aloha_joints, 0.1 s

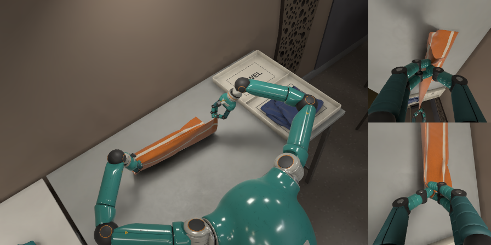R joints 101 88 -57 104 111 -69 38, 552 -225 994, 27 44 -85, 95 0 30, 0, tips 0 -1 142, 12 4 145, -12 4 145. L joints 99 85 -57 102 -74 71 44, 566 231 976, 28 -39 -88, 96 8 27, 0, tips 0 1 141, 12 -5 145, -12 -1 143. Torso joints 384. Base. Camera -364 495 2367, 55 -32 -77, -57 -82 -7
[1.732, 1.486, -0.986, 1.789, -1.297, 1.237, 0.761, 0.00, 0.000, 0.001, 0.141, 0.012, -0.005, 0.145, -0.012, -0.001, 0.143, 1.761, 1.532, -1.000, 1.818, 1.932, -1.208, 0.656, 0.00, 0.000, -0.001, 0.142, 0.012, 0.004, 0.145, -0.012, 0.004, 0.145, 0.384, 0.000, 0.000, 0.000]

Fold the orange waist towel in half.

[1.689, 1.522, -0.987, 1.855, -1.287, 1.203, 0.782, 0.00, 0.000, -0.014, 0.131, 0.012, 0.012, 0.136, -0.012, 0.010, 0.137, 1.722, 1.570, -1.002, 1.888, 1.938, -1.179, 0.679, 0.00, 0.000, 0.016, 0.129, 0.012, -0.012, 0.136, -0.012, -0.011, 0.137, 0.384, 0.000, 0.000, 0.000]
